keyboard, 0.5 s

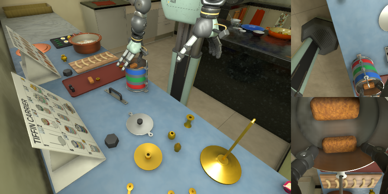R -60 436 794, -14 98 15, -70 1 -71, 64, tips 0 -42 145, 23 102 129, 0 40 146, -23 103 129. L 217 275 558, 0 100 1, -94 0 -34, 126, tips 0 85 139, 23 -84 140, 0 -84 140, -23 -84 140. Base. Camera 1456, 1 67 75, 100 -2 0

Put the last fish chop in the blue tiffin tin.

R> a38 r66 w2 k3 e14 j1
